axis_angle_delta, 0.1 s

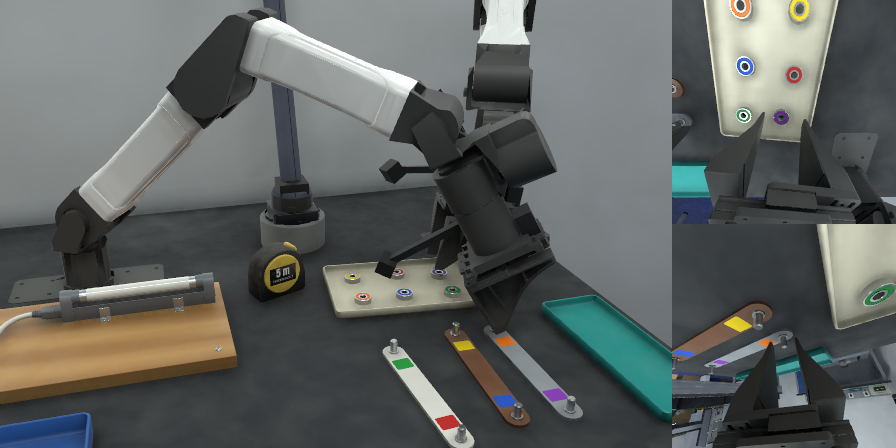R 328 176 21, 18 47 -86, -93 38 1, 28. L 175 166 37, 0 -15 -99, -98 21 -4, 49. Camera 944 -189 434, -89 24 -39, 27 96 0

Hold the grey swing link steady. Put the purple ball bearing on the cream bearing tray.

left position: 0.2 -0.1 2.7; rotation: -0.39 -0.73 -0.56 0.2; gripper: 7.3
